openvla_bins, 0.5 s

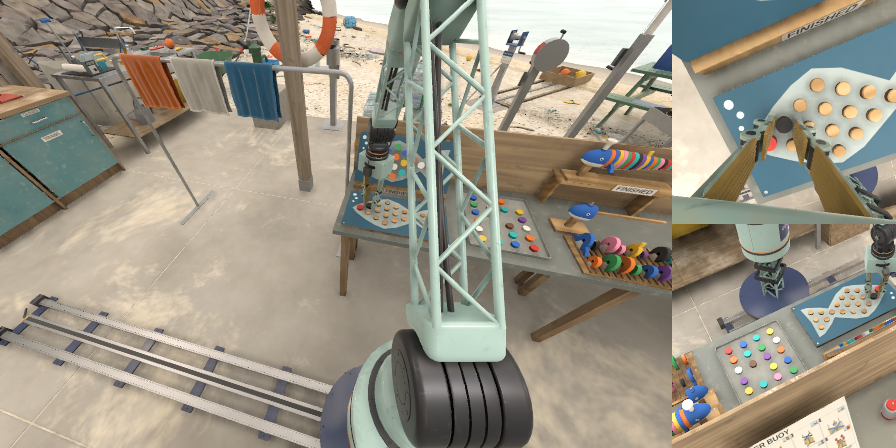R 159 -107 1083, 0 68 73, 72 51 -47, 35. Base. Camera 772, 0 -68 -73

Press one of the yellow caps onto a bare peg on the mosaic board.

180 126 93 128 128 128 65 128 128 128
